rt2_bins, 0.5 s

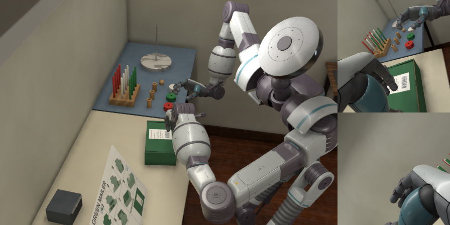R 277 -537 1006, 77 64 5, 58 -73 36, 43, tips 21 26 153, 30 90 154, 6 90 154. L 439 -281 992, 1 -7 -100, 3 100 -7, 43, tips 22 -26 154, 30 -90 155, 6 -90 154. Base. Camera 1076 1097 2243, -32 -73 -60, -92 38 3

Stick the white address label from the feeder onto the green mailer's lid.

0 128 128 128 128 128 128 161 128 128 128 128 128 128 128 128 128 140 174 138 128 128 133 162 128 128 128 128 128 128 128 128 128 128 128 128
